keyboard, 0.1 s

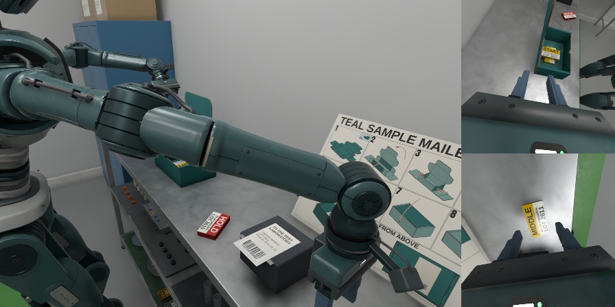R 162 402 322, -1 100 -1, -77 -1 -64, 68. L -231 286 1142, 43 67 -61, -81 0 -58, 36. Base. Camera 474, 0 40 92, 100 1 0

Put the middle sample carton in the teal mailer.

R> f2 x3
